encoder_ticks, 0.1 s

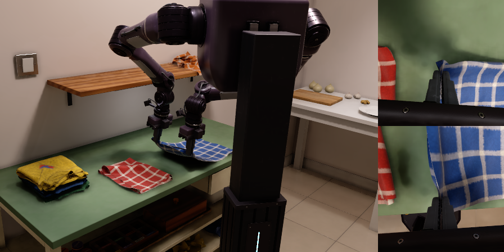R joints 34 3 -71 75 -71 -59 106, 356 85 867, 8 6 -99, 55 -84 0, 3. L joints 75 28 -118 76 -52 -17 -7, 518 196 866, 17 12 -98, 55 -84 -1, 3. Torso joints 900. Base. Camera -1059 470 1492, 91 -24 -33, -24 -97 4
2439,2080,1238,2898,1236,1380,3249,3,2902,2364,701,2916,1462,1853,1968,3,900,0,0,2048

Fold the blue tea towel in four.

2437,2074,1236,2898,1233,1373,3256,0,2904,2375,700,2929,1466,1848,1968,0,900,-16,25,2047
